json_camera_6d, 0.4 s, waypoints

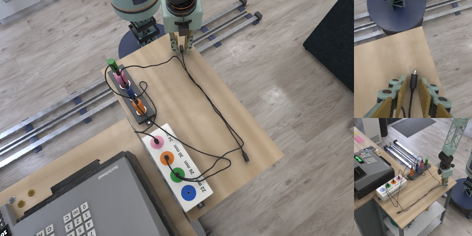R 19 -284 817, 3 20 98, 99 -14 0, 27. Camera 705, -4 -33 -94
{"arm": {"position": [0.019, -0.284, 0.817], "rotation": [-0.134, -0.970, 0.203, 0.991, -0.137, 0.001], "gripper": 0.027}}

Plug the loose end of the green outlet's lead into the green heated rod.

{"arm": {"position": [0.019, -0.283, 0.818], "rotation": [-0.140, -0.969, 0.206, 0.990, -0.142, 0.003], "gripper": 0.000}}
